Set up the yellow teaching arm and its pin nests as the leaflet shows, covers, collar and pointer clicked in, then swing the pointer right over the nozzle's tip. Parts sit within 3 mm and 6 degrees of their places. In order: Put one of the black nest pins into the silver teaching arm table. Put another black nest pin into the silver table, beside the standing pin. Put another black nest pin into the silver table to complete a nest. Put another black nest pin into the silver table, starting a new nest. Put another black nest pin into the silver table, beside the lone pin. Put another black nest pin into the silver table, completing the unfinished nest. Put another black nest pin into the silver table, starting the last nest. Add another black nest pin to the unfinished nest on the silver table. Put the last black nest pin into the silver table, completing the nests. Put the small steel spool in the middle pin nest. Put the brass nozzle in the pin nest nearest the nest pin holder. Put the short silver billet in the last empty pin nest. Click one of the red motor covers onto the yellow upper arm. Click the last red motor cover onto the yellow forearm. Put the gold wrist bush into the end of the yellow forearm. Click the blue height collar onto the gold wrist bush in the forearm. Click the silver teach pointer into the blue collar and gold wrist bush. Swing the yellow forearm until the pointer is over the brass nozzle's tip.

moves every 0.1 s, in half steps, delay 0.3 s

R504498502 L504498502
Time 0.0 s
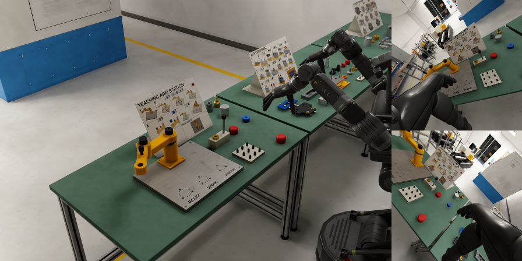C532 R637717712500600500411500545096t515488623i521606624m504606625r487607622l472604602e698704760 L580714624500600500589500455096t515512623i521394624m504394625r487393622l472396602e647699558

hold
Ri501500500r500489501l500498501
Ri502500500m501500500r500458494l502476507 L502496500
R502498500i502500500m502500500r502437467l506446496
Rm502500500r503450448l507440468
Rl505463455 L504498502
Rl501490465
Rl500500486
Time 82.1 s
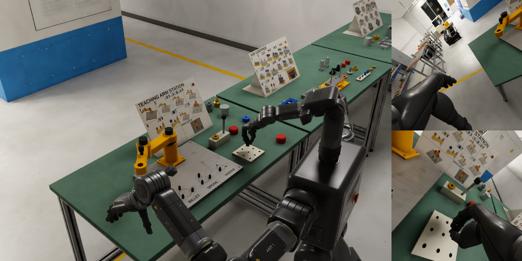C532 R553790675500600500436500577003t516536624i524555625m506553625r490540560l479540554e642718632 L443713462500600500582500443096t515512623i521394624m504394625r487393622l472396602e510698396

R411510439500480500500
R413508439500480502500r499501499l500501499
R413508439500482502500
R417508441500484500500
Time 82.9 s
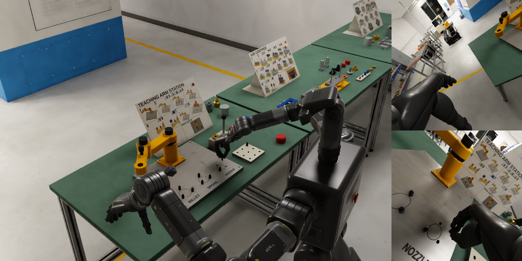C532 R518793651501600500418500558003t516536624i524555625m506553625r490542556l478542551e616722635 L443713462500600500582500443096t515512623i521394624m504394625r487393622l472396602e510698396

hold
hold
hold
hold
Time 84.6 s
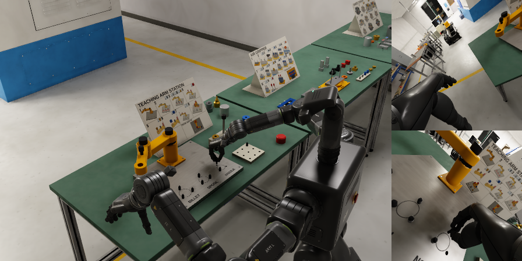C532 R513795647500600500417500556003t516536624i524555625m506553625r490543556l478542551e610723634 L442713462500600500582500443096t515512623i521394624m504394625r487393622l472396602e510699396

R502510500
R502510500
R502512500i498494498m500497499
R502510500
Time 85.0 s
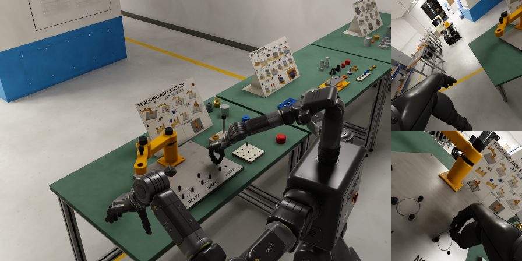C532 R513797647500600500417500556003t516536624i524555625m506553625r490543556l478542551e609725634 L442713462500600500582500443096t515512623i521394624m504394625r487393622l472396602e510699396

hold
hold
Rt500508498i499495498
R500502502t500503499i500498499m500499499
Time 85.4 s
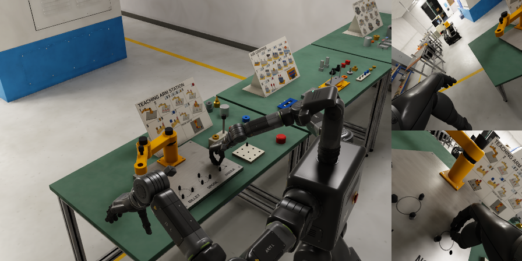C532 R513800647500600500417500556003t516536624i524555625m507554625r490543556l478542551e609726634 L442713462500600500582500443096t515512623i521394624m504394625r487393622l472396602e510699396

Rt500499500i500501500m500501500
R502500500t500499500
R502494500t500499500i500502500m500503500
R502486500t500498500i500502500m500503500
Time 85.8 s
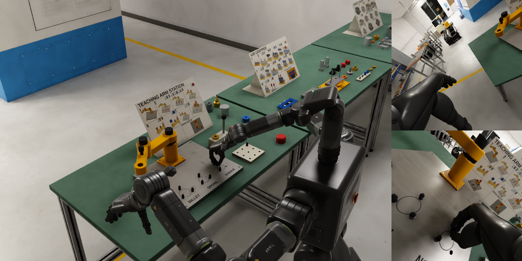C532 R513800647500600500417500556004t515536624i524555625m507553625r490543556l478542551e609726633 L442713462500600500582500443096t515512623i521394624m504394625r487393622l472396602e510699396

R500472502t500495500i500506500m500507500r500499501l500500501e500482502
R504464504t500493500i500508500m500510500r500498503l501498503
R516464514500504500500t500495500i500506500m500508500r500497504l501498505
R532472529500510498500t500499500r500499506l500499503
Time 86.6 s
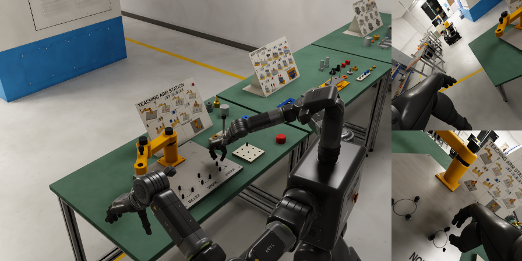C532 R516793650500600500419500558022t515528624i524565625m507565625r490540561l479540555e612722634 L442714462500600500582500443096t515512623i521394624m504394625r487393622l472396602e510698396

R591500589500536500500r500500502l500500502
R587500587502536500500r500500502
R589502587500534500500
R585504581500530500500
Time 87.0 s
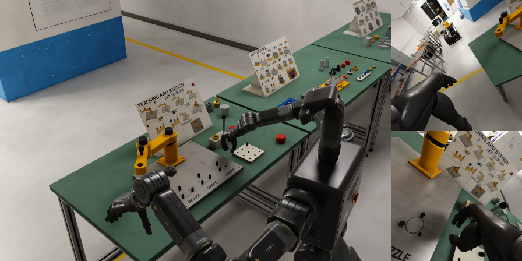C532 R532792665500600499432500573022t515529624i524565625m507566625r490540564l478540557e624721635 L443713462500600500582500443096t515512623i521394624m504394625r487393622l472396602e510698396

R567512565500522500500l501499501
R547520545500514500500
R524528524
R510530510
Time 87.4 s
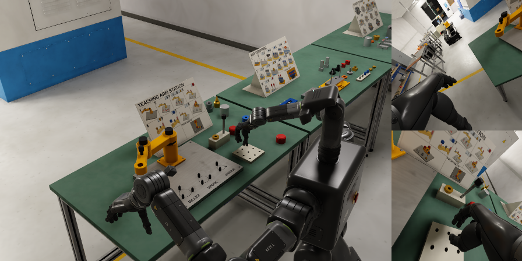C532 R549793682500600500450500587022t515529624i524565625m507566625r490540566l478540559e632720634 L443713462500600500582500443096t515512623i521394624m504394625r487393622l472396602e510698396

R500526500
R500520498e492500502
R500510500502502500500
hold
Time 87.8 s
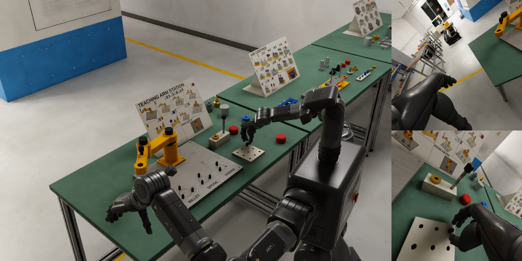C532 R556797688500600499456500590022t515529624i524565625m507566625r490540566l479539560e633722634 L443713462500600500582500443096t515512623i521394624m504394625r487393622l472396602e510698396

hold
hold
hold
hold
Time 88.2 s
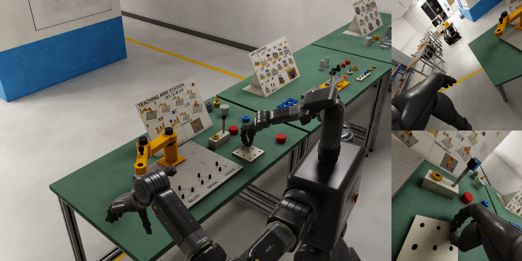C532 R556800688500600500456500590022t515529624i524565625m507566625r490540566l479539560e632722634 L443713462500600500582500443096t515512623i521394624m504394625r487393622l472396602e510699396

hold
R498498498
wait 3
R500500500t500502500i500497500m500498500
R500502500t500504500i500495500m500495500
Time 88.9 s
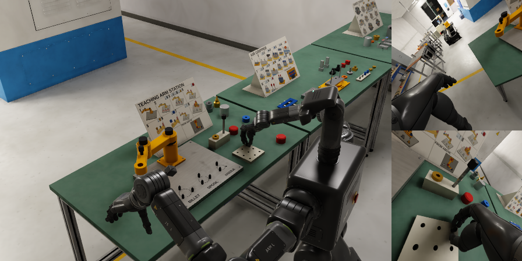C532 R555800688500600500456500590022t515529624i524565625m507566625r490540566l479539560e632722634 L443713462500600500582500443096t515512623i521394624m504394625r487393622l472396602e510699396

Ri500495500
Rt500503500i500495500m500495500
Rt500503500i500495500m500495500
Rt500503500i500495500m500495500
Rt499503500i500495500m500495500
R502498500t499503500i500494500m500497500
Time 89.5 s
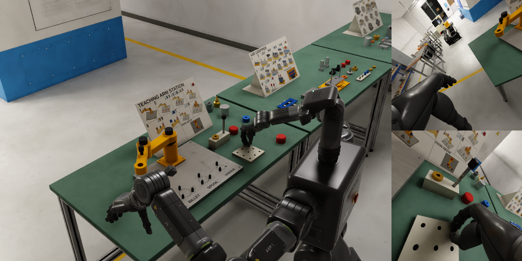C532 R555801688500600500456500590013t515533624i524560625m507561625r490540566l479539560e632722634 L443713462500600500582500443096t515512623i521394624m504394625r487393622l472396602e510699396

R502494500t500502499i499498499m500499499
R502486500t501508497i499497498m499496497r500500498l500501498
R500476500t502513495i498496497m499494496r500500497l501500497
R500468498t501510497i499496498m499495498r500500497l501500497
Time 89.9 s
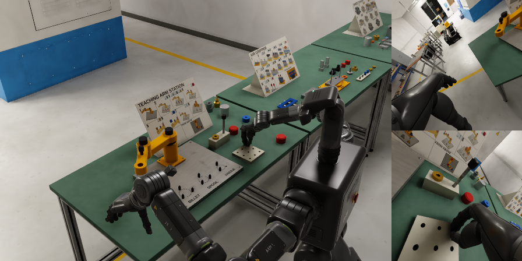C532 R555801688500600500456500590006t515535624i524554626m507556626r490540566l479539560e632722634 L443713462500600500582500443096t515512623i521394624m504394625r487393622l472396602e510699396

R494456490r500500497l501500497
R486450480r500500497
R467460457t500508498r500500497l500500498
R453480435m500494498r500500497l500500498
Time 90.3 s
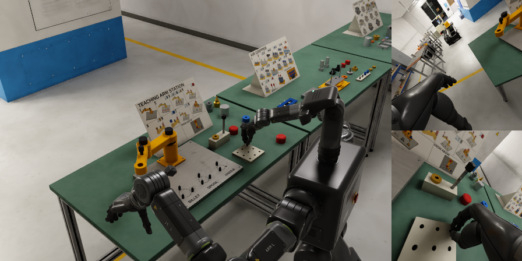C532 R555797688500600500456500590003t516537623i524554625m506556625r490540563l479539557e633721634 L443713462500600500582500443096t515512623i521394624m504394625r487393622l472396602e510699396

R439498415
R435508407i499495498r500501497l500501498
R432510403
R434510405t500510497m500493497
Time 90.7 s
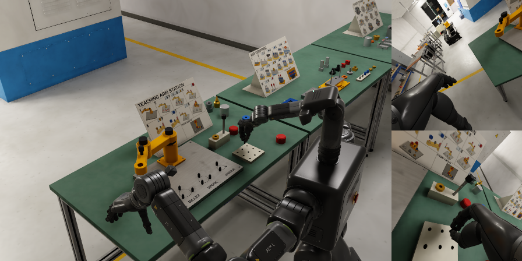C532 R550790680500600500456499590003t516537624i524554625m505556625r490540560l479539554e633719634 L443713462500600500582500443096t515512623i521394624m504394625r487393622l472396602e510699396

R435510407t500512496i498495498m500493496r499501499l500501499e436506501
R437510411t500510497i499496499
R447508425t500508497m500494497r499501499l500501499
R461506445r500501499
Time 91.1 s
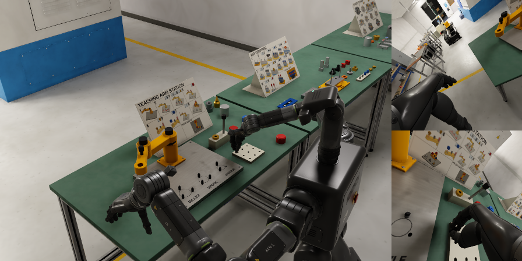C532 R537791662500600500456499590002t516537624i524553625m506556625r491541557l479540552e624721635 L443713462500600500582500443096t515512623i521394624m504394625r487393622l472396602e510699396

R479502468498500500500t500509497r500502499
R492500484t500509497
hold
hold
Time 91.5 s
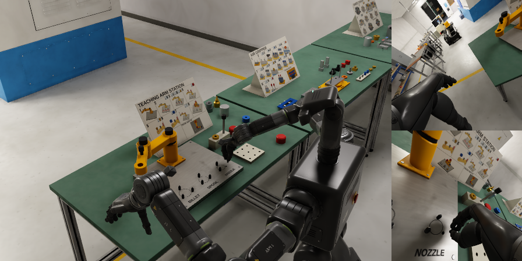C532 R526793647500600500456500590002t515537624i524553625m506556625r490542556l478542551e613723634 L442714462500600500582500443096t515512623i521394624m504394625r487393622l472396602e510699396

hold
hold
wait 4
R502502502
R500506500
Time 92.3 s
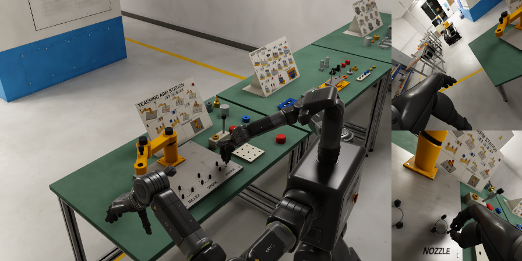C532 R525794645500600500456500590002t515537624i524553625m506556625r490543556l478542551e611723634 L442713462500600500582500443096t515512623i521394624m504394625r487393622l472396602e510699396

R500510498
R500510498
R502512500
R502512502
R502512502
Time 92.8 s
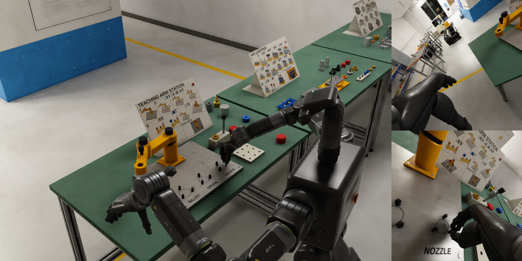C532 R524795644500600500456500590002t515537624i524553625m506556625r490543556l478542551e611723634 L442713462500600500582500443096t515512623i521394624m504394625r487393622l472396602e510699396

R502510502
R502510500
R502512500
R502510500
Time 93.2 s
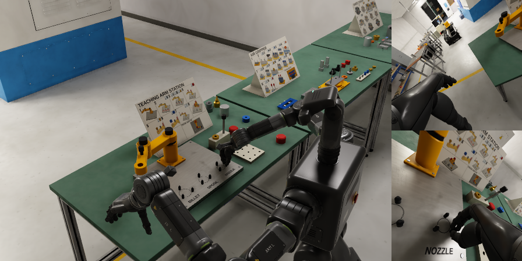C532 R524798645500600500456500590002t515537624i524553625m506556625r490543556l478542551e611725634 L442713462500600500582500443096t515512623i521394624m504394625r487393622l472396602e510699396

hold
hold
R502502502t499507498i499497499
Rt500503499i499499500m500498499
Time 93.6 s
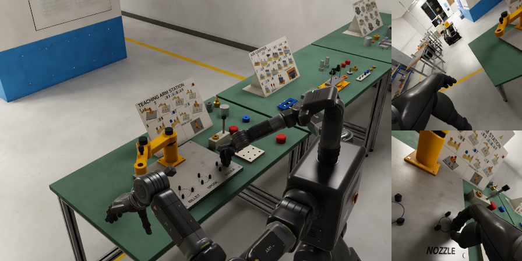C532 R524800644500600500456500590002t516537624i524553625m506556625r490543556l478542551e610726634 L442713462500600500582500443096t515512623i521394624m504394625r487393622l472396602e510699396

Rt500499500i500501500m500501500
Rt500499500
R502496502t500499500i500502500m500502500
R502486502t500498500i500503500m500503500
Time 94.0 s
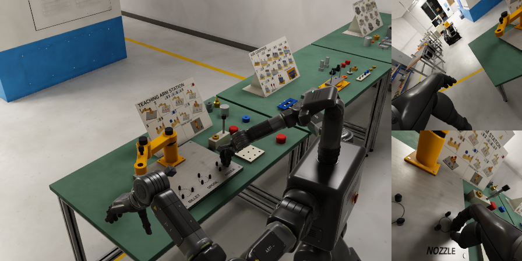C532 R524800644500600500456500590003t515536624i524553625m506556625r490543556l478542551e610726634 L442713462500600500582500443096t515512623i521394624m504394625r487393622l472396602e510699396

R502472502t500496500i500505500m500505500
R502462502t500490500i500513500m500511500r500499502l501498503
R502444506t500485500i500517500m500515500r500498506l500498505
R504428516t500482500i500519500m500517500r500499504l500499504
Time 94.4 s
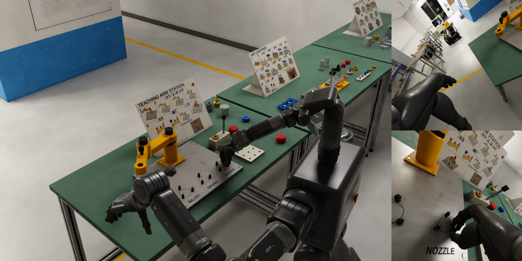C532 R525799645500600500456500590009t515534624i524556625m506559625r490543556l478542551e610725634 L442714462500600500582500443096t515512623i521394624m504394625r487393622l472396602e510699396

R509418536t500482500i500518500m500517500r500499506l500500502
R515414556t500486500i500514500m500513500r500499505l500500502
R517414572t500493500
R519418574
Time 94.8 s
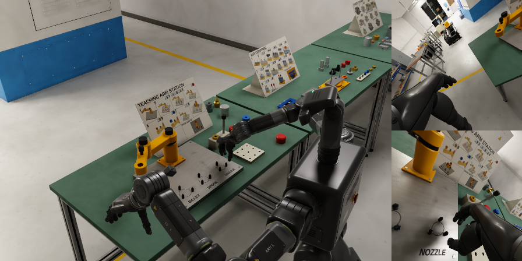C532 R525787646500600500456500590045t515516624i524576625m506577625r490541561l478540555e612721635 L442713462500600500582500443096t515512623i521394624m504394625r487393622l472396602e510699396

R517420574r500500501l501500502
R517422572
R515436560
R513454544l500500501
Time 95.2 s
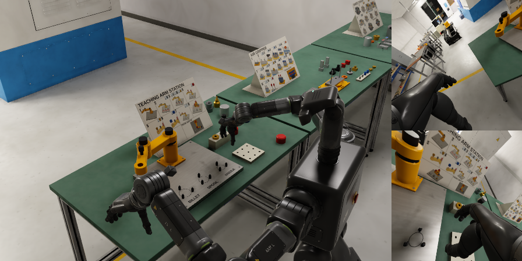C532 R528771660500600500456500590065t515506624i524587625m506587625r490540565l478540557e618715635 L443713462500600500582500443096t515512623i521394624m504394625r487393622l472396602e510699396

R506472526
R504486512
hold
hold
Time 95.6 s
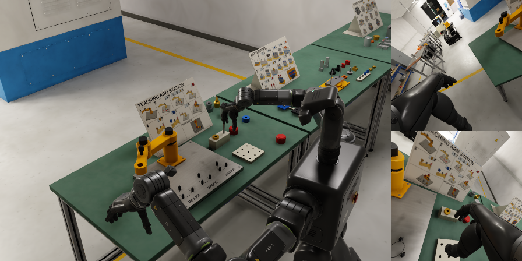C532 R531759671500600499456500590066t515506624i524587625m506587625r490540566l479540559e620711635 L443713462500600500582500443096t515512623i521394624m504394625r487393622l472396602e510699396

hold
B501498500
B504492502
B508484505
B512475507
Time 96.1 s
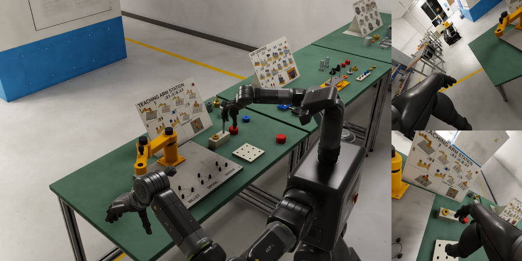C532 R531759671500600500456500590066t515506624i524587625m506587625r490540566l478540559e620711635 L443713462500600500582500443096t515512623i521394624m504394625r487393622l472396602e510699396

B517466509
B521458511
R498502506 B524452513
B526447514
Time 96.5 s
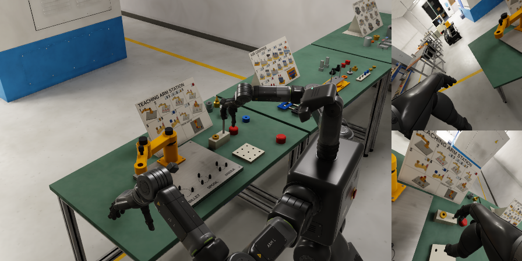C532 R530758678500600500455500589066t515506624i524587625m506587625r490540566l478540559e620711642 L444714468500600500583500445096t515512623i521394624m504394625r487393622l472396602e512698402

B529442515
B531439516
B532437517
B532435517
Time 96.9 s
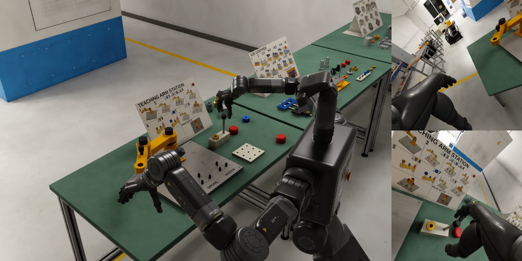C532 R526758699500600500452500588066t515506624i524587625m506587625r490540566l478540559e617711665 L449713486500600500585500448096t515512623i521394624m504394625r487393622l472396602e518698421

B533435517
B532436517
B530441516
B528444515
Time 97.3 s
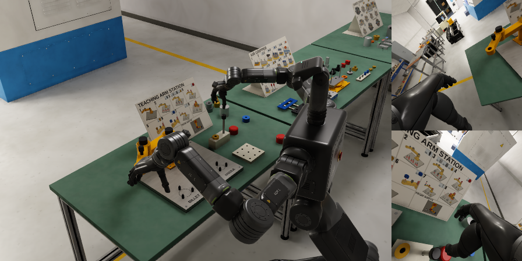C532 R520759725500600500447500585066t515506624i524587625m506587625r490540566l478540559e613711694 L453714508500600500588500452096t515512623i521394624m504394625r487393622l472396602e526699446

B526449514
B522456512
B519462510
B515470508
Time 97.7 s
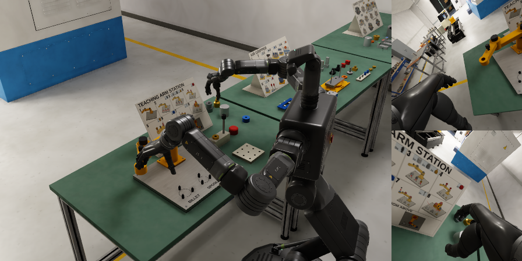C532 R513759749500600499444500583066t515506624i524587625m506587625r490540566l478540559e608711723 L457713530500600500590500456096t515512623i521394624m504394625r487393622l472396602e532699471

B510479506
B506488503
hold
hold
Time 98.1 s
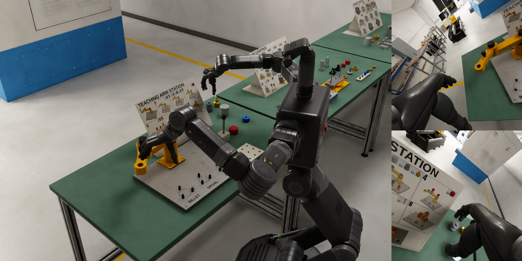C532 R509759764500600499441501581066t515506624i524587625m506587625r490540566l478540559e603711742 L458713543500600500591500459096t515512623i521394624m504394625r487393622l472396602e536699487

hold
hold
hold
hold
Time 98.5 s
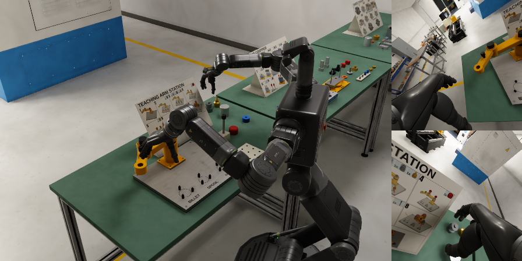C532 R508758765500600500441500581066t515506624i524587625m506587625r490540566l478540559e602711745 L458713543500600500591500459096t515512623i521394624m504394625r487393622l472396602e536699490

hold
hold
hold
R502512514
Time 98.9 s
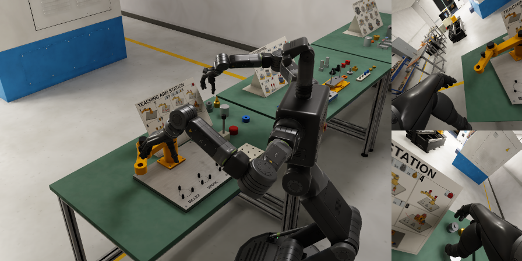C532 R508759765500600500441500581066t515506624i524587625m506587625r490540566l478540559e602711745 L458713543500600500591500459096t515512623i521394624m504394625r487393622l472396602e536699490

R502530530
R505550550
R505562560
R507570568
R505570570
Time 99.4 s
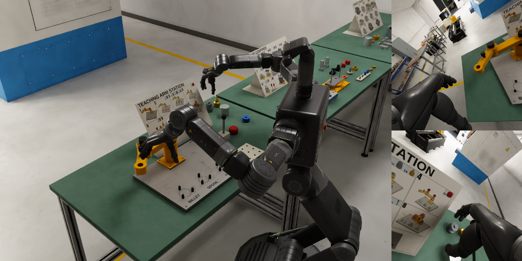C532 R508761767500600500441500581066t515506624i524587625m506587625r490540566l478540559e602712745 L458713543500600500591500459096t515512623i521394624m504394625r487393622l472396602e536699490

R505570570
R505566564
R505554552
R505538540
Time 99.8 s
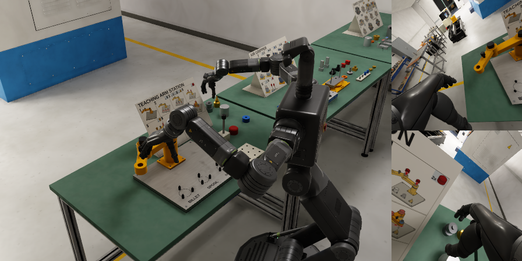C532 R509774780500600499441501581066t515506624i524587625m506587625r490540566l478540559e601717745 L458713543500600500591500459096t515512623i521394624m504394625r487393622l472396602e536699490

R502520522
R502508510
hold
R500500500
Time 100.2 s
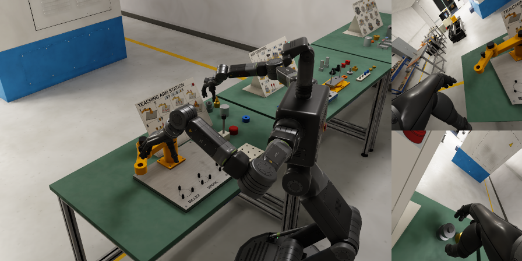C532 R510786791500600499441501581066t515506624i524587625m506587625r490540566l478540559e597722743 L458713543500600500591500459096t515512623i521394624m504394625r487393622l472396602e536699490

hold
hold
hold
R498498498t500506500i500494500m500495500
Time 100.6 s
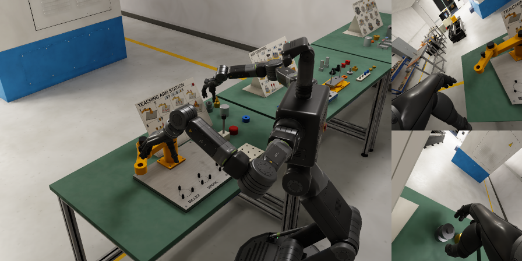C532 R510787792500600500441500581066t515506624i524587625m506587625r490540566l478540559e596722743 L458713543500600500591500459096t515512623i521394624m504394625r487393622l472396602e536699490

R496502496
R496508496t500506500i500494500m500495500
R498516498t500505500i500495500m500495500
R500524500t500504500i500495500m500495500
R500530502t500504500i500495500m500495500
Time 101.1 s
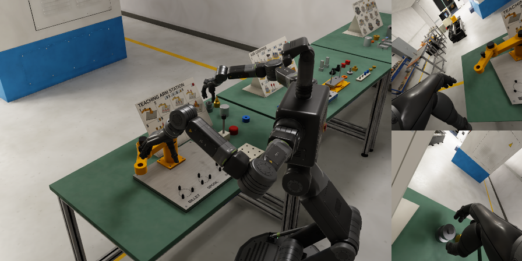C532 R509788791500600500441500581056t515511624i524582625m506583625r490540566l478540559e596722743 L458713543500600500591500459096t515512623i521394624m504394625r487393622l472396602e536699490

R500528502t500504500i500495500m500495500
R502522500t500504500i500495500m500495500
Rt500504500i500495500m500495500
R502502500t500504500i500495500m500495500
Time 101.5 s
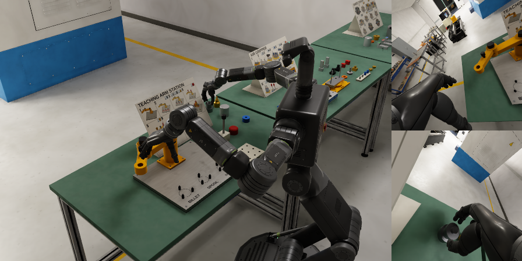C532 R509793792500600500441500581045t515516624i524576625m506577625r490540566l478540559e594725742 L458713543500600500591500459096t515512623i521394624m504394625r487393622l472396602e536699490

Rt500499500i499500500m501498500
Rt500510498i499495499m500495498r500500499l501500499
Rt501523494i498490497m500490496r500500497l500500498
Rt502532491i498485496m499486495l501500497
Rt502530491r500500497
